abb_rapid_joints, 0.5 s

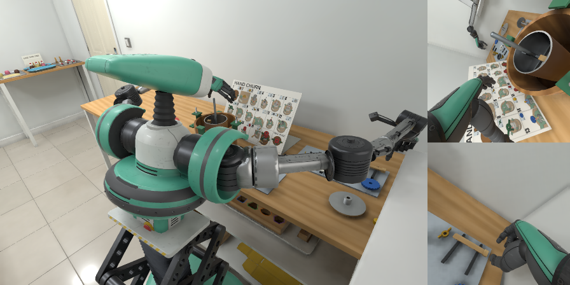R joints 108 62 -98 45 106 -52 -11, 654 -577 102, 1 8 -100, 99 -15 0, 16, tips 15 25 124, 15 69 126, 7 44 74, -10 40 66, -22 39 60. L joints 109 53 -79 87 113 -66 -71, 626 172 224, 45 -3 -89, 7 100 0, 96, tips 15 26 115, 21 -119 116, 4 -120 117, -13 -120 113, -27 -114 95. Torso joints 152. Base. Camera -322 -496 669, 67 53 -52, 57 -82 -9
T_ROB_R: MoveAbsJ [108.2,62.4,-98.0,45.4,105.7,-52.3,-11.0], vmax, fine, tool0;
T_ROB_R: g_MoveTo 16.3;
T_ROB_R: Set_thumb [15.0,24.9,124.4];
T_ROB_R: Set_index [14.8,68.8,125.8];
T_ROB_R: Set_middle [6.7,43.8,74.2];
T_ROB_R: Set_ring [-9.8,40.1,65.7];
T_ROB_R: Set_little [-21.6,39.3,59.6];
T_ROB_L: MoveAbsJ [108.7,52.6,-78.5,86.5,113.3,-65.8,-70.7], vmax, fine, tool0;
T_ROB_L: g_MoveTo 96.0;
T_ROB_L: Set_thumb [14.7,26.0,115.4];
T_ROB_L: Set_index [20.7,-119.2,115.8];
T_ROB_L: Set_middle [4.1,-119.9,116.6];
T_ROB_L: Set_ring [-12.7,-120.4,113.3];
T_ROB_L: Set_little [-27.4,-113.8,95.2];
Set_torso [151.6];
Set_base [0.0,0.0,0.0];

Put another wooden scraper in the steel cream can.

T_ROB_R: MoveAbsJ [103.8,62.4,-97.1,45.3,106.8,-48.6,-11.9], vmax, fine, tool0;
T_ROB_R: g_MoveTo 16.6;
T_ROB_R: Set_thumb [15.2,24.7,124.4];
T_ROB_R: Set_index [14.8,68.5,125.8];
T_ROB_R: Set_middle [6.6,43.9,74.4];
T_ROB_R: Set_ring [-9.8,40.6,65.7];
T_ROB_R: Set_little [-21.4,39.3,59.7];
T_ROB_L: Set_thumb [15.2,26.9,114.7];
T_ROB_L: Set_index [20.7,-119.2,115.9];
T_ROB_L: Set_middle [4.1,-119.9,116.7];
T_ROB_L: Set_ring [-12.6,-120.4,113.2];
T_ROB_L: Set_little [-28.2,-115.7,92.9];
Set_base [0.0,0.1,0.0];
